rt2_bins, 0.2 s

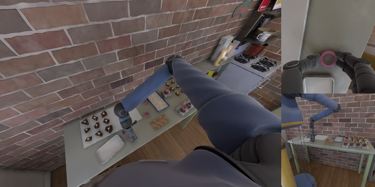R 421 16 23, 0 -1 -100, -87 -49 0, 45, tips 0 -34 176, 15 31 178, -15 35 178. Base. Camera 134 -19 880, 64 -13 -76, -19 -98 0

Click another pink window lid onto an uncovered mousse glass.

0 127 125 143 128 128 128 207 128 138 124 128 120 125 128 120 125 128 128 128
